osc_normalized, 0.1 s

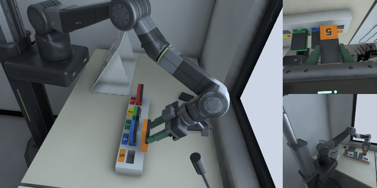R 570 -355 143, -70 -6 -71, 8 -100 0, 49. Base. Camera 593 -806 675, -11 76 -64, 98 19 5

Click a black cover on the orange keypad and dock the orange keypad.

[-0.065, -0.053, -0.024, 0.000, 0.000, 0.000, 0.29, 0.000, 0.000, 0.000]
